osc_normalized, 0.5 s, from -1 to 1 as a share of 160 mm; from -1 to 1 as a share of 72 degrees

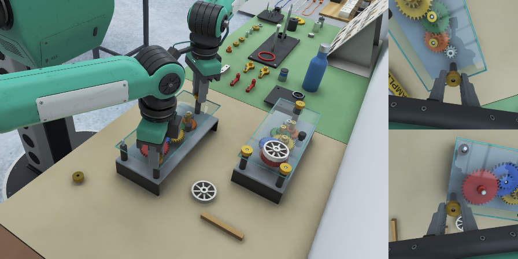R 560 -185 108, -1 0 -100, -35 94 0, 24. L 513 70 107, 1 0 -100, -83 55 0, 24. Base. Camera 843 -570 605, -35 67 -65, 85 52 9

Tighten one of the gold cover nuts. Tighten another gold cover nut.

[0.004, 0.005, -0.001, -0.009, -0.002, -0.828, 0.99, 0.005, 0.000, -0.001, -0.003, -0.002, -0.829, 1.00, 0.000, 0.000, 0.000]
